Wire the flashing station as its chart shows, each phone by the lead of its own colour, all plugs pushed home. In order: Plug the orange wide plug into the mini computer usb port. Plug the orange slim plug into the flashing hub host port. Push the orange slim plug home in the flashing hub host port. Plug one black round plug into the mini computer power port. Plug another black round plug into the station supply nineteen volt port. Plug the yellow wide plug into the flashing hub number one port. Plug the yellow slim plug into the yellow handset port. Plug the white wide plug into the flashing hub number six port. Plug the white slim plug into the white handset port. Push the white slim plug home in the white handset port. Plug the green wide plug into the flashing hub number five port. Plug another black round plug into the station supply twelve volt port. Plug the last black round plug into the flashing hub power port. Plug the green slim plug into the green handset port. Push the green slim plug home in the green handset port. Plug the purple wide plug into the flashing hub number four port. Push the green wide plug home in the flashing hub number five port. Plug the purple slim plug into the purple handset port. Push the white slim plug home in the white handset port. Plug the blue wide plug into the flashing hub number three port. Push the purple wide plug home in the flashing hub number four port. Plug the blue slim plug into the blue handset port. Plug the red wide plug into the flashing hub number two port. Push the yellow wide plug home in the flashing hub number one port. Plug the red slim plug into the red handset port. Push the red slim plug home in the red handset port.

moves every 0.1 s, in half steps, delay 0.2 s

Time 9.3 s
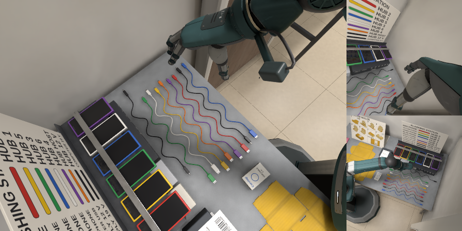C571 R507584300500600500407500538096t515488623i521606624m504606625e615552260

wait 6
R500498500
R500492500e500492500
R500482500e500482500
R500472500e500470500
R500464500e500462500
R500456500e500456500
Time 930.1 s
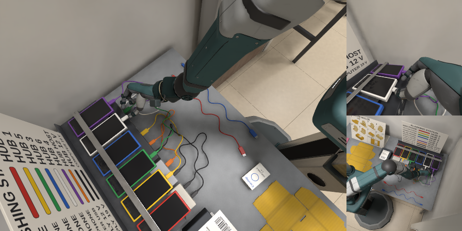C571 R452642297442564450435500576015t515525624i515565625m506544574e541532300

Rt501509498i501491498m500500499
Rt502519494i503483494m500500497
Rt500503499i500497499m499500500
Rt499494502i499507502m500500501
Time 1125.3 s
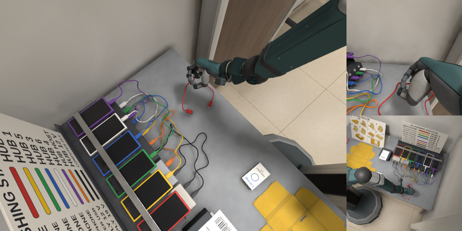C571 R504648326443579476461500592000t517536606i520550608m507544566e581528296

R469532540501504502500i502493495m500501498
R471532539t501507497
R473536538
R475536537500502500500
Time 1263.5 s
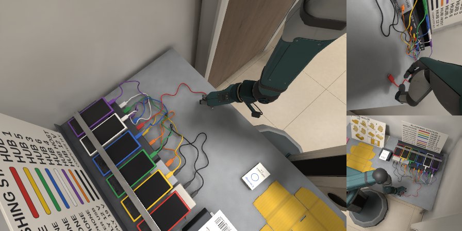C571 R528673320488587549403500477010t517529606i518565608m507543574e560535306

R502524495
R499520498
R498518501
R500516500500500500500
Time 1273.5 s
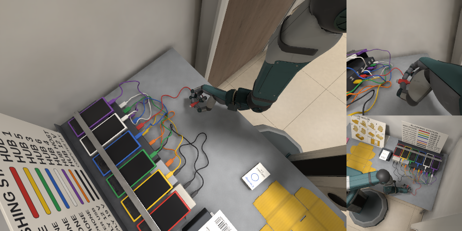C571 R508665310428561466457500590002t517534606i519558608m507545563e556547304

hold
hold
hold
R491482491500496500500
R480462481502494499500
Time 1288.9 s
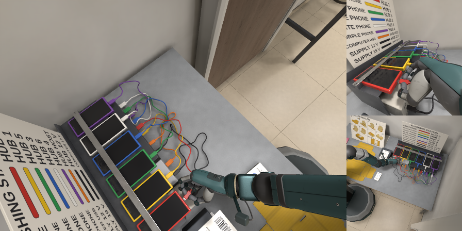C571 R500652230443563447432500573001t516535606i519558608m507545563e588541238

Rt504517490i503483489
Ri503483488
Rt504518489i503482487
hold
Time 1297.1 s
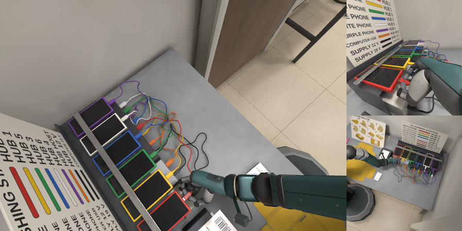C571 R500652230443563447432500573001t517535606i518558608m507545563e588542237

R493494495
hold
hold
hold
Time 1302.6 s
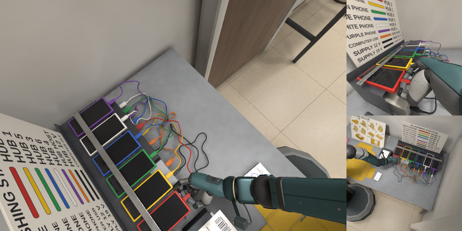C571 R499651228444563447431500572001t516536606i518559608m507545563e588541237

R501500497t500502499i500497499
Rt500499500i500501500
Rt500497500i500503500
Rt500495502i500504500
R500500500t500496501
Rt500498500
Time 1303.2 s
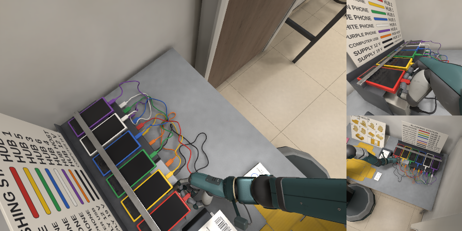C571 R499651228444563447431500572003t516535606i518561609m507545563e588541237

hold
Rm500499505
Rt501499500i500500499m500498507
Rm500497505
Rm500498505
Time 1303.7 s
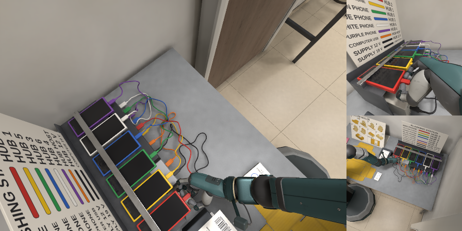C571 R499651228444563447431500572008t516531606i518564609m507545563e588541237

Rm499500504
Rm499502506
Rm499501504
Rm500502503
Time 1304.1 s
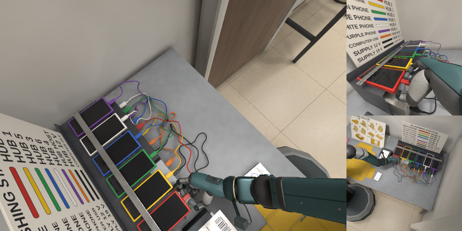C571 R499651228444563447431500572007t517531606i518563608m507542570e588541237

hold
R500500500t500499500i500501500
R503494501
R504488503
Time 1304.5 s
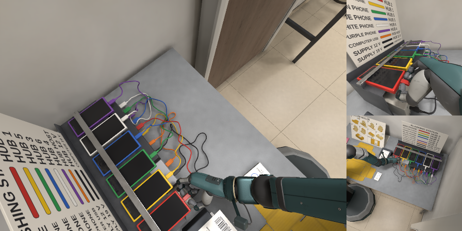C571 R499651228444563447431500572008t517531606i518564608m506544573e588541237

R506482506m500500499
R508480507499502503500m500499499
R511478508m500499500
R513474511500502500500t500497500i499502500
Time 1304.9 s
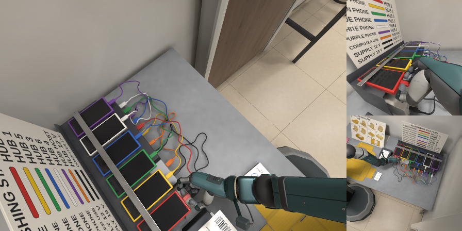C571 R500650229444563447431500572010t517530606i518565608m506545574e589539237

R516474521501502497500
R518472529503504496500
R520476541504504495500
R522480549505504493500
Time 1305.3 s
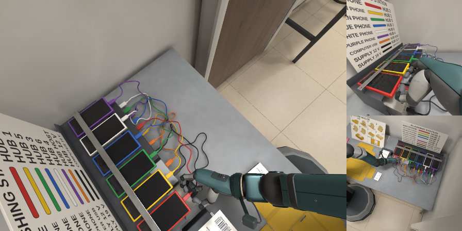C571 R503644232443563448432499574012t517528606i517566608m506544574e590534238

R523480554507506492500
R523480554507506492500
R524480553505506493500
R523482551505506493500
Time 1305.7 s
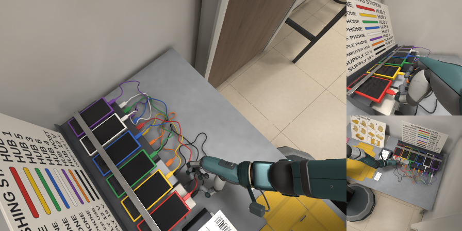C571 R506640240444567452435500576013t517527606i517567608m506544574e593527243

R514488533
hold
hold
R500500500
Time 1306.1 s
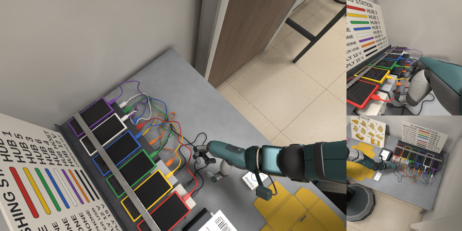C571 R511637251445572456438500578013t517527606i517567608m506544574e596521247

hold
hold
hold
hold
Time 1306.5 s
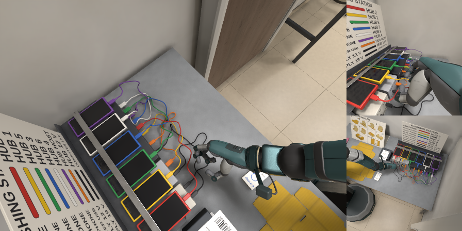C571 R511637251445572457438500578013t517527606i517567608m506544574e596521247

Rt500498504i499504506
Rt501488514i498516515
Rt500474518i497530516
Rt499466513i499533509
Rt499473505
Rt498485500i501510499
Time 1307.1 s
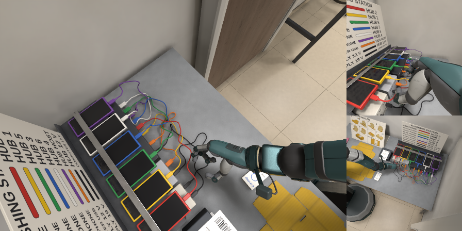C571 R511637251445572457438500578032t518516619i515583622m506544574e596521247

Rt498493498
hold
Rt499508501i500495502
R505498497t500515502i500489502
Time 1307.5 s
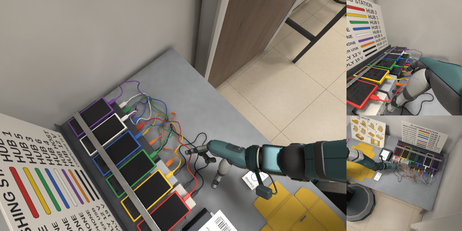C571 R511637251445572457438500578071t516489623i515606624m506544574e596521247

R511496494i500489501
R514494492i500488500
R512496493499498498500t500504500i500490500
R509498495i500488500
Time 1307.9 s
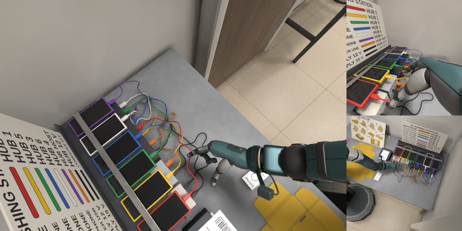C571 R512636250445572456438500578055t515499624i515596626m506544574e597521247

Rt500501498i500488500
R500500500500500500500t500507499i500489500
Rt500510500i500488500
R500500500t500510500i500488500
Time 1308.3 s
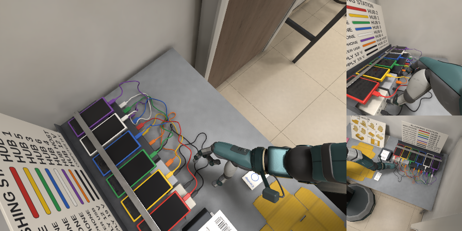C571 R514636249446572456437500578045t515504625i515584626m506544574e597519247

Rt500510500i500488500
Rt500510500i500494500
Rt500510500i500495500
Rt500511500
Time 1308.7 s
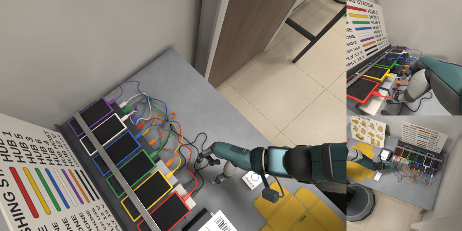C571 R514636249446572456437500578026t515515625i515568626m506544574e597519246

Rt500501499i500496499
Rt500505498i501493498m500500499
Rt500502499i500498499m500500501
Rt500508499i500495499m500500499
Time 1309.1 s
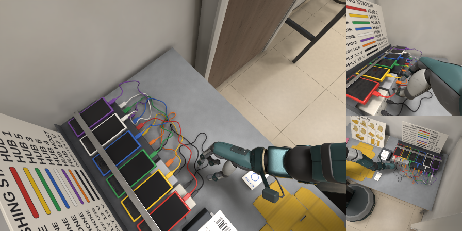C571 R514636249446572456437500578013t515525625i515564626m506544574e597519246

Rt501511498i501493498m500500497
Rt501512498i502490497
R498500496t499496501i499505501m500500501
R492506486497498504500t499495502i498510502
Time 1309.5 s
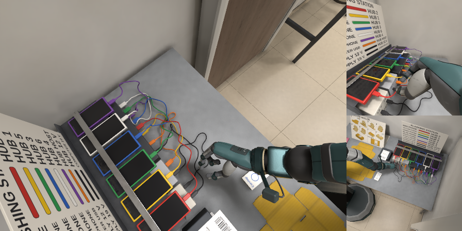C571 R514636249446572456437500578004t516531623i516557624m506544573e597519246

R487510473495498507500i498510503
R483514466494498510500
R483514466494498510500
R483514466493498508500
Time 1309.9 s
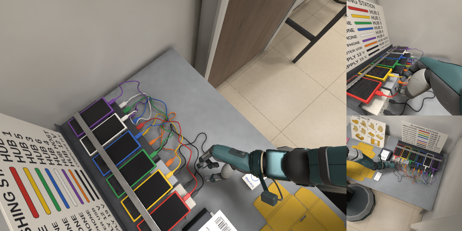C571 R513637246445570455437500577007t515531624i515562625m506544574e596521245

R482512467493498508500
R482516467493498508500
R483516468493498508500
R485518476496498505500
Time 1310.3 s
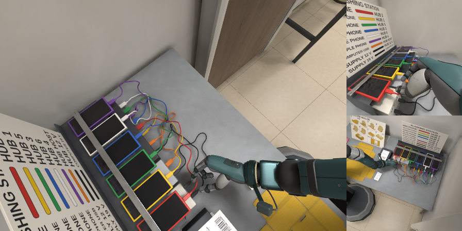C571 R509639239441565451436500576008t515530624i515563625m506544574e593527242

R487516484
R489518488
R490516490500498500500
R494510494
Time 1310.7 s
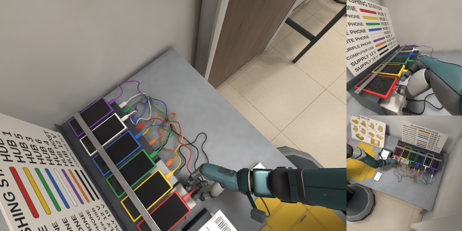C571 R505643234440561448435500576008t515530624i515563625m506544574e591532240

R497502499
hold
hold
hold
hold
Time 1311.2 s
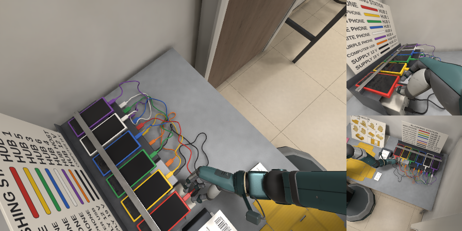C571 R504645233440561448434500575008t515530624i515563625m506544574e590535239

hold
R500506500
R497514499
R496518497
R495516498
R496512497
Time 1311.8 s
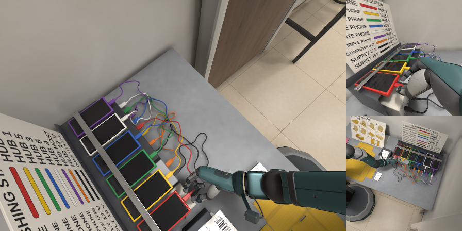C571 R504647233440561448434500575008t515530624i515563625m506544574e590536239

R497510499
R497506499
hold
hold
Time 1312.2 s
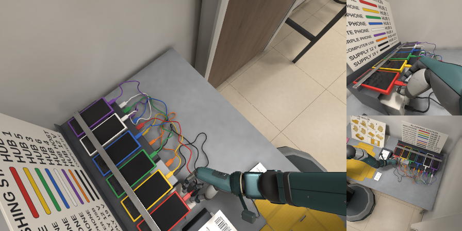C571 R503649232440561447434500575008t515530624i515563625m506544574e589539239

hold
Rt500504500i501495500
hold
Rt500504500i501495500
Rt500499500i500495500
Rt500501500i500499500
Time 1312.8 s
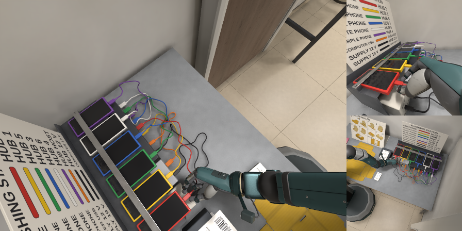C571 R503650232440561447434500575004t515532624i516560626m506544574e589539239

Rt501509498i501491497m500500499
Rt502519494i503484493m500500497
Rt502524491i504478490
Rm500500497
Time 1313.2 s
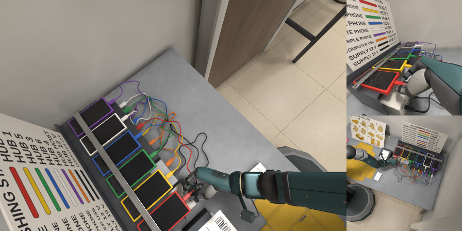C571 R503649232440561447434500575002t515533624i516557626m506544574e589539239

Rt502523491i504478490m500500497
Rm500500497
Rm500500497
hold
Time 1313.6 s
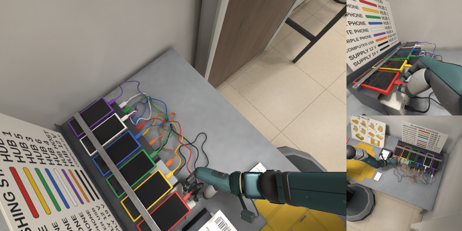C571 R503649232440561447434500575000t515535624i516556625m506544570e589539239

Rm500500497
R501500497
R500500496500498500500
R497500495m500500497
R496500493
R496500493
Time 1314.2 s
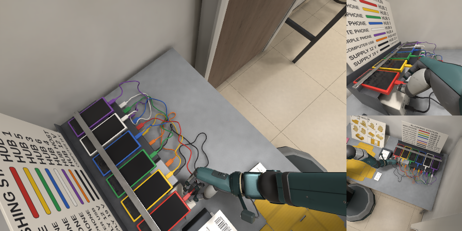C571 R503650232441561447434500575000t515535624i516556625m506544566e589539238

R495500491
hold
hold
hold
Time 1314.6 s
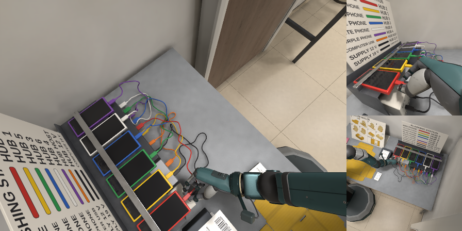C571 R502650232441561447433500575000t514535624i516557625m507544563e589539238

R495500491
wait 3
R495500491501498502500t505524490i505474488m500501499
R494500489t505525490
R493502488
R491502487
hold
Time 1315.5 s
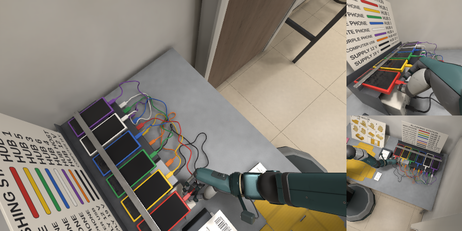C571 R502650232441561447433499574000t514536624i516557625m507545563e589539238

R489500488
hold
hold
hold
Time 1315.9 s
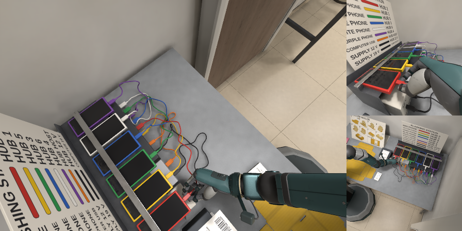C571 R502650231441561447433500574000t513537624i516558626m507545562e588540238

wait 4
R492500489
Rt507524490i505473487
R492498489
hold
R492498489
hold
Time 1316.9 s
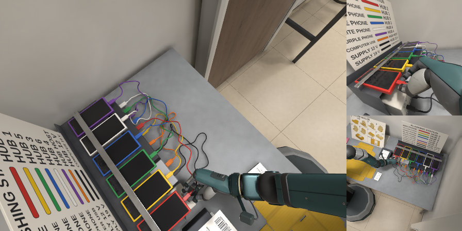C571 R502650231441561447433500574000t513537623i516558626m507545562e588540238

hold
hold
hold
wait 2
Rt508524490
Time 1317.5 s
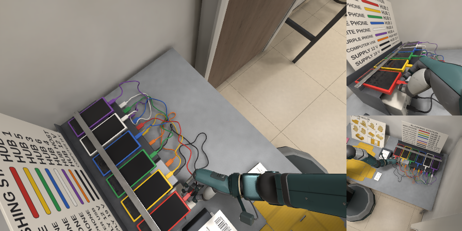C571 R502649231441561447433500574000t513537623i516558626m507545562e588540238

R492498489
hold
hold
hold
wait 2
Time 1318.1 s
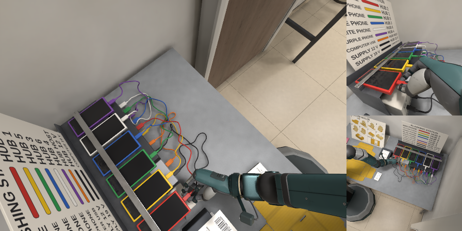C571 R502649231441561447433500574000t514537624i516558626m507545562e588539238

hold
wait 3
R493498492
R496498493
R498500496
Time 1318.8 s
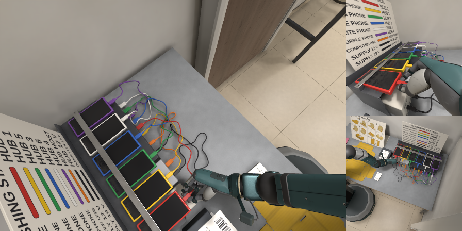C571 R502649231441561447433500574000t515537624i516558626m507545562e588539238

R499500498
R499500498500500500500
hold
hold
